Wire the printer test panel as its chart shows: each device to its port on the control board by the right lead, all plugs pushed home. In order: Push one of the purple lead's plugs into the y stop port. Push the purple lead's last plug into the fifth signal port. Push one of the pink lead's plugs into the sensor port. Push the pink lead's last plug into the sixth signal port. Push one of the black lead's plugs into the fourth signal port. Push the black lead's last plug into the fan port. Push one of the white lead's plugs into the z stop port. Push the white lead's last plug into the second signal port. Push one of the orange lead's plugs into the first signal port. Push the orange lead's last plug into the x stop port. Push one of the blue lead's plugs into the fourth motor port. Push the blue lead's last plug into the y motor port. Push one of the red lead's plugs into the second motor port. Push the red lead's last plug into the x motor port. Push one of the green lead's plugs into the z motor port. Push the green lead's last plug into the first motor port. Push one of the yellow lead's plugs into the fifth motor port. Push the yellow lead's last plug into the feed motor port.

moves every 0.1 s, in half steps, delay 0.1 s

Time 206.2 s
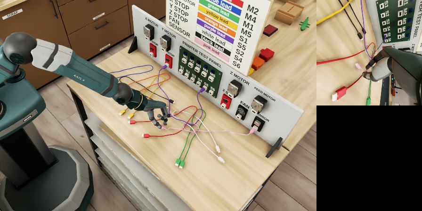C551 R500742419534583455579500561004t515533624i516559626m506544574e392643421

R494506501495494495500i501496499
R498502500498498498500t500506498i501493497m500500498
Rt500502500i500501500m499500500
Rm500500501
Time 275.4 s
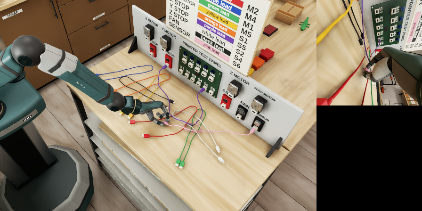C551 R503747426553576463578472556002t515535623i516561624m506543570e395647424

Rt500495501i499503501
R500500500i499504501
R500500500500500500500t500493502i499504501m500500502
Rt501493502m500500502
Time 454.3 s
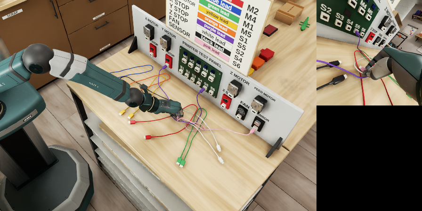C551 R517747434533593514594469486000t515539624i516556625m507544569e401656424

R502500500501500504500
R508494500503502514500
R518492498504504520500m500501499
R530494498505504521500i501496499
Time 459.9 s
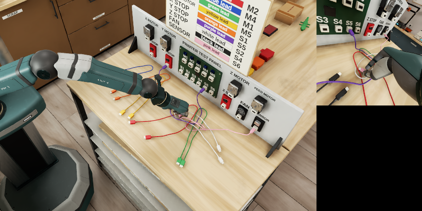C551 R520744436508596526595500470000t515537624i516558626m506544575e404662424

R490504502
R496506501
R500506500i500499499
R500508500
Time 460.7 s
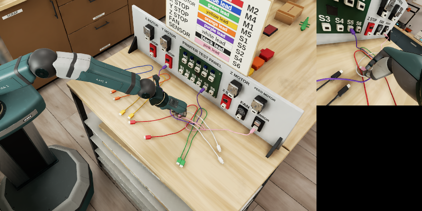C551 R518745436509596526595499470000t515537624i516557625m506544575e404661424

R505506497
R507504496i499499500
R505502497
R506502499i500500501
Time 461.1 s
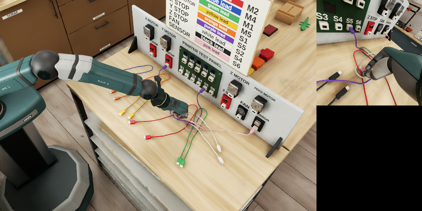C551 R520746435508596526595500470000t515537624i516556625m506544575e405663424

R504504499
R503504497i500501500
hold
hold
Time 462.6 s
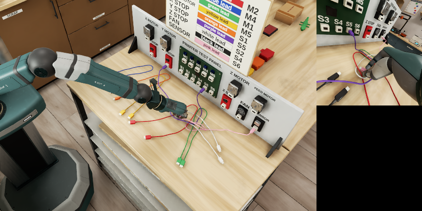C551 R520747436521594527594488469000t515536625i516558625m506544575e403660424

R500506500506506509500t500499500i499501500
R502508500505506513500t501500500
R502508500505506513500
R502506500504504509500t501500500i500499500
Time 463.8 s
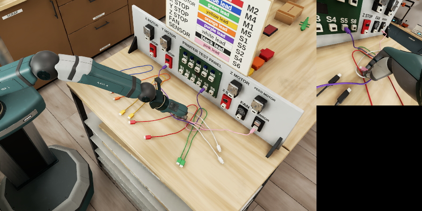C551 R520748435513594532593500462001t515535624i516559626m507544574e405663423

Rm500500497
Rm500500497
Rt501508498m500500497
Rm500500497
hold
Rm500500497
hold
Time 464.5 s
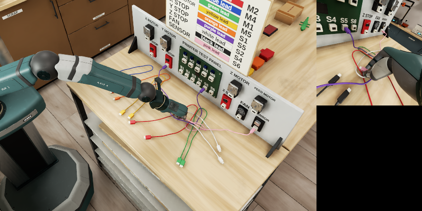C551 R520748435513594532592500462000t515535624i516558625m507544568e405663423

hold
R500506500505506497500t501507498i501493498m500500497
R500508498511512494500t501506498i501494498m500501498
R500508498516518490500m500500499
R500510498520522489500t501505499i501495499m500500501
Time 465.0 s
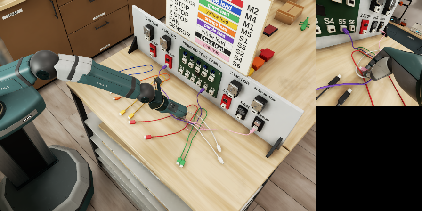C551 R520748435515593534591500459001t514536624i516558626m507544565e404662423

R502510498524524487500m500500502
R501510496523524485500
R501512496523522483500m500500502
R503512495525520482500
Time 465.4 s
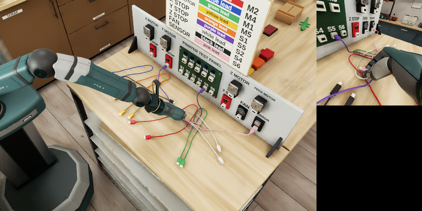C551 R520748435531584545583500444001t515536624i516559626m507544566e403660423

R503512495524520480500
R503512495524518478500
R503512495524516476500t498505498m500500501
R505512495524514476500
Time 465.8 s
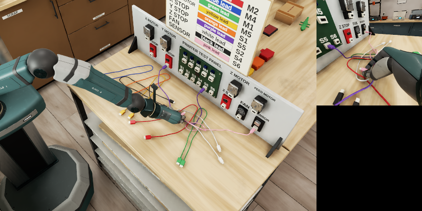C551 R521748435548570553574500433001t516535625i516558626m507544567e403660423

R505512495524512476500t499506498
R503512495522512477500
R503512495520508477500
R503510495517506482500
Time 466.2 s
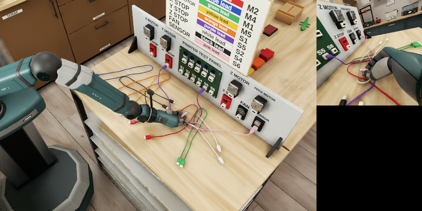C551 R522749434563551558568500426001t517535624i516558626m507544568e405664422

R502508498510504490500
hold
hold
R502488498t499507498i501494498
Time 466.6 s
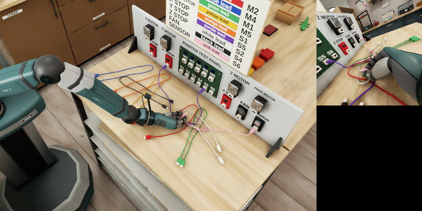C551 R523749434569541560565500424001t517535624i516557626m507544568e406667422

R498474492498500502500t499508498i501493498m500500499
R491466479498502502500i501494498m500500498
R484470465498504502500t500506499i500495499m500500499
R479480449498506500500
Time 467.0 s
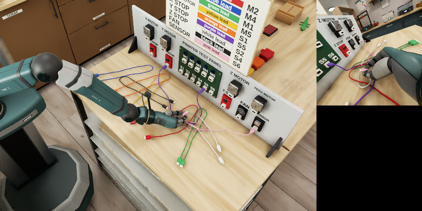C551 R522745432569542559565500424001t515535624i516558626m507544567e405663422

R473492440498508502500i500495498m500500501
R472500438498510502500i501494498
R476504444498508500500
R483514461498506500500
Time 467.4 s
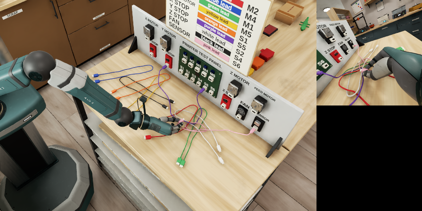C551 R517743420572543554560500420001t515535625i516558626m507544567e402658417

R491520477
R498516490
R499506496
R500500498
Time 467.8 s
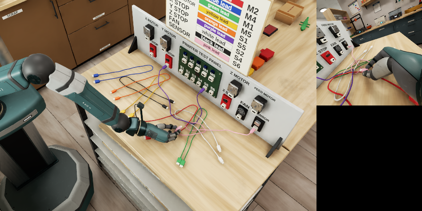C551 R515746415573544552558500419001t515535625i516558626m507544567e402659415

hold
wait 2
R500502498500500502500
R502504498499500504500
R502504498497498505500
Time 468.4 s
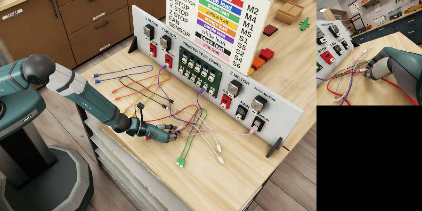C551 R515746414573544552558500419001t515535625i516558626m507544567e402659414

R500504500495498507500
R500504500494496510500
R502504500492496510500
R502504500493496508500
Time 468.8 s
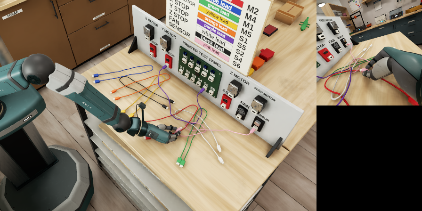C551 R515748414570550551559500419001t515535625i516558626m507544567e402658414

R500504500497498505500
R498504500502500500500
R500506498505502493500
R500506498508504488500
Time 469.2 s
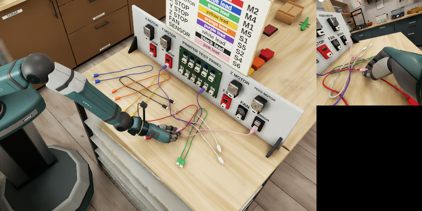C551 R515748414568553551560500420001t515535625i516558626m507544567e402658414

R498506498510504488500
R498506500510504488500
R500504500508504488500
R500504500505502493500
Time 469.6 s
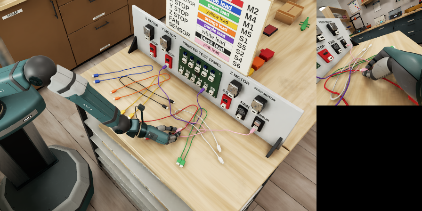C551 R515749414573544552558500418001t516535625i516558626m507544567e403661414

hold
hold
R502502500497500505500
R502502500494498510500m500499501
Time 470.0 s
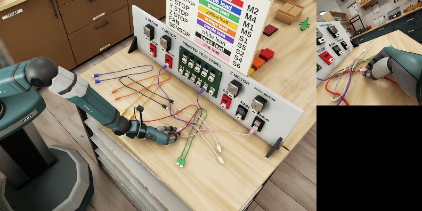C551 R515749414575541552557500418001t516535625i516558626m507544567e404662414

R502504500492496512500
R502504500492496512500m499500502
R502506500497498505500t499505499i500495499
R500508502503502497500
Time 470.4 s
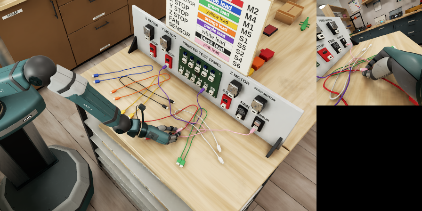C551 R516749414571548551559500419001t516535625i516558626m507544568e403660414

R498510502508502492500
R498510500508504488500
R498508500507502492500
R500508500
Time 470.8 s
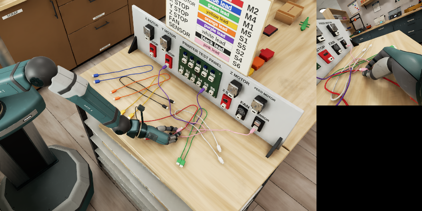C551 R516749414574542552557500418001t516535625i516558626m506544569e404662414

hold
hold
hold
hold
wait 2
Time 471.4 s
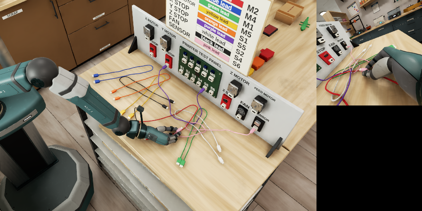C551 R516749414575540552557500418001t516535625i516558626m506544569e404662414

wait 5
R500504502t499509497i501491497
R500490502t500513496i502487496m500500498
R503472503t500514496m500500497
R505456505t500512496i502488496
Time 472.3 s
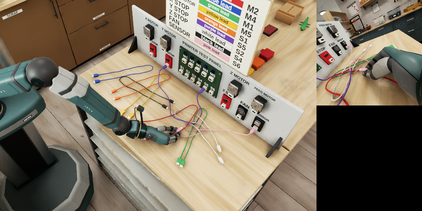C551 R516749414575541552557500418000t516536625i516558626m506544569e404661414

R511448512500498500500t500508497i501492497m500500497
R525444529500494500500t500507498i501492498
R541442548500492500500m500500499
R554448560500490498500m500500501
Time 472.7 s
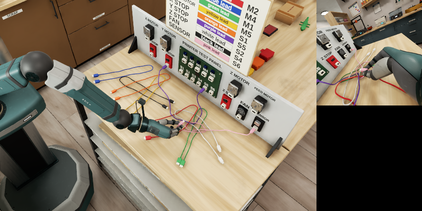C551 R518738418574541554559500419001t515536625i516558626m506544566e401656416

R559458565500490498500
R561476565502490500500t500509498
R558490561502492500500t501510498i502491497
R547498547502494498500t501511497i502490496m500500499
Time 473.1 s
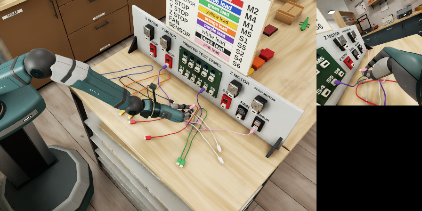C551 R530730431570540559564500423001t515535625i516558627m506544566e403659421

R533500532502496498500t501512496i502489496m500500498
R516500517t501513496i501488496m500500497
Rt501509497i501491497
Rt501507498i501492498m501500500
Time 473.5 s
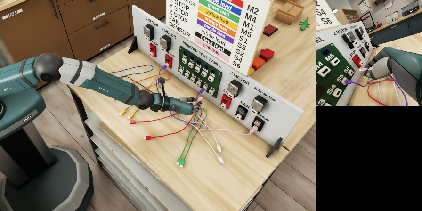C551 R537730439568539561567500425000t515536625i516558626m506545565e406666424

R500500498m500500501
Rt501508498m500500502
hold
R507504505
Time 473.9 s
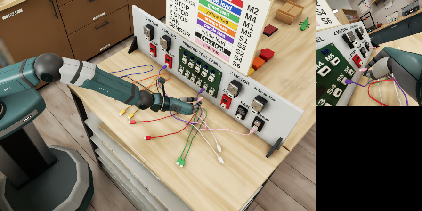C551 R537730439569539561567500425001t515536625i516558627m506545565e406666424

R522510516502498502500
R532516524503498503500
R532512524503498503500
R527506521502498502500m500499501
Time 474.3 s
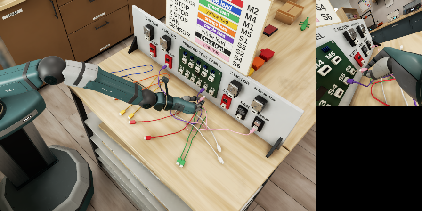C551 R541731442567539562567502426001t515536625i516558627m506545566e408672425

R524502517
R517502513
hold
hold
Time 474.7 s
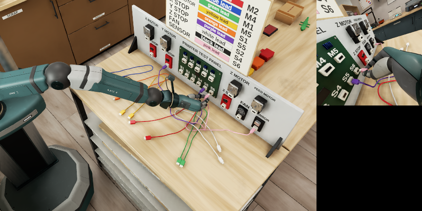C551 R546733446566539564568503427000t515536625i516558627m506544567e410679427

hold
R500500500500500500500
hold
R503500503502500502500
R505502505
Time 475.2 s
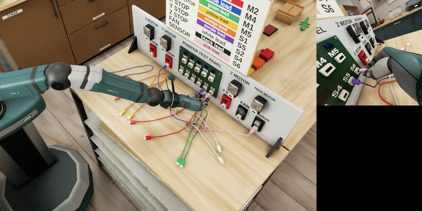C551 R546732446566539564568503427000t515536625i516558627m506544567e410679427

R505502505502500502500
R505502503502500502500
R502500502502500502500
R502500502
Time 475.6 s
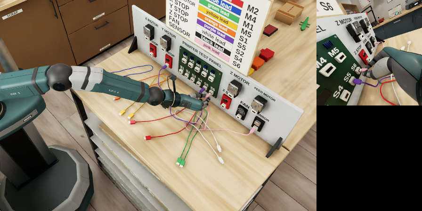C551 R548733447566539564568506427000t515536625i516558627m506544567e410681427

R502500502
R502500502
Rt502509497
Rt502510497i502490497m500501499
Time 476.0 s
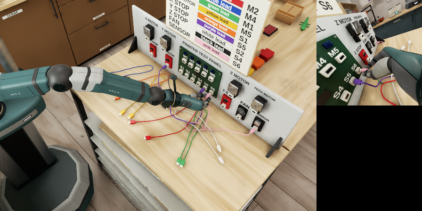C551 R548733447566539565568506427000t515536625i516558627m506544567e411682427

Rt502511496i502489496m500501498
Rt502512497i502488496
Rt502513496i502487495m500501497
Rt502514496
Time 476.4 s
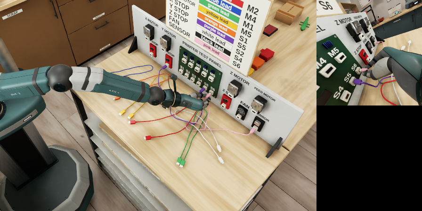C551 R548733447566539565568506427000t515536625i516558626m506545565e411682427

Rt502516495i502485495
R502498502t503517494i503484494
R503498503502500502500i503483494
hold
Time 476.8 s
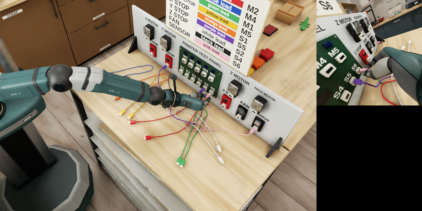C551 R548733447566539565568506427000t514537625i516558626m506545563e411682427

R503498505502500502500
R503498505502500502500
R504498507502500502500
R504498507502500502500
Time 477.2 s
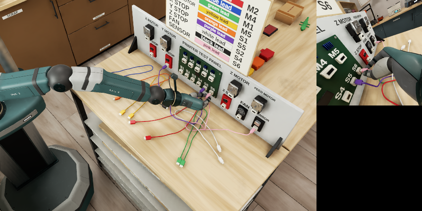C551 R548732448566539565567509427000t514537625i516558626m506545563e411682427

R504498507502500502500
R506498507
R506500509500500502500
hold
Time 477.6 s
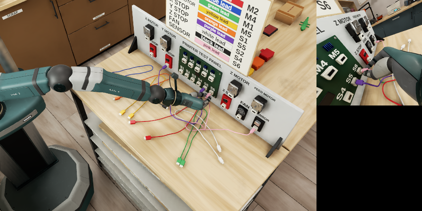C551 R548732448565538565567510427000t513537624i516558626m506545563e411683428

hold
Rt506516495
hold
hold
R503498512507502505500t507524490i505474489
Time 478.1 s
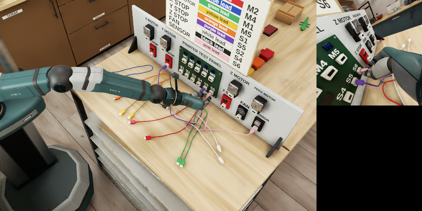C551 R548732448565539565567511427000t513537624i516558626m506545563e411683428

R501500514512504508500t508532485i507467483
R503500514508502507500t508533484i507466482
R505502513
R507500513495496497500i507467483
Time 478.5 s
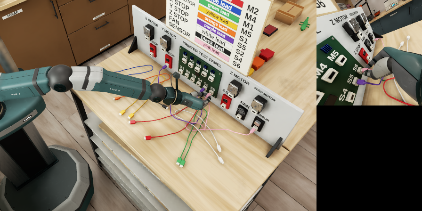C551 R548732449565538566565517426000t513538624i516558626m506545563e411683428

R509498512492494492500
R507496515492494492500
R506496517494496493500
R504498520500498498500
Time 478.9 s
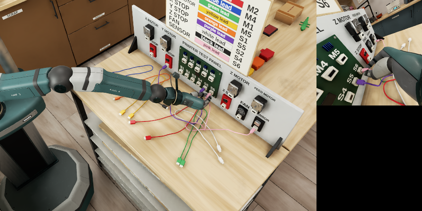C551 R549732449565539565567513427000t512539624i516558626m506545563e411684428

R505500521507500505500t510531485
R506502519510502510500
R505504513512504510500
R507504513510504508500
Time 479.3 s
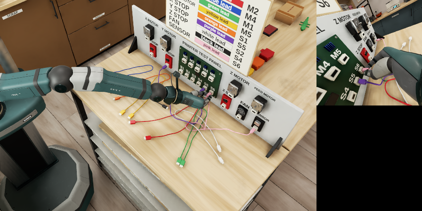C551 R549732450565538566566514427000t513539624i516559626m506545563e411684428

R506502511
R505500513498498498500
R503500514492494493500
R503502516
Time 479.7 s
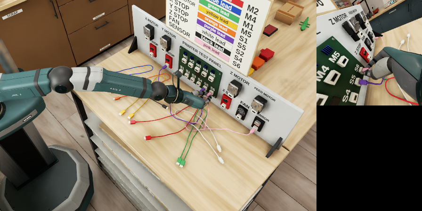C551 R549732450564538566564520426000t513539624i516559626m506545563e411685428

R505502515497498497500
hold
Rt505531485i507465482
hold
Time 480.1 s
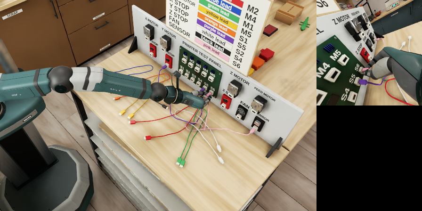C551 R549732450564538566566516426000t514539624i516559626m506545563e411685428

hold
R502504510497498497500t506528487i506468484
R499504504495498495500t504514494i503482492m500500502
R498504500493498495500t503498499i500498498m500499506
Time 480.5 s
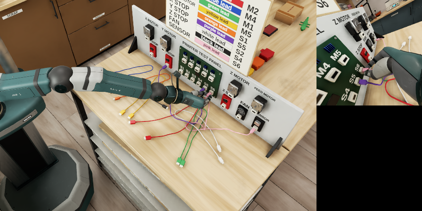C551 R549732450565538566566515426000t512539624i516559626m506545563e411684428

R498504498493498495500t502492500i499504499m500499506
R496504499t502492500i500505499m500499505
R497502497t501493501
Rt501497501i500503500m500500502
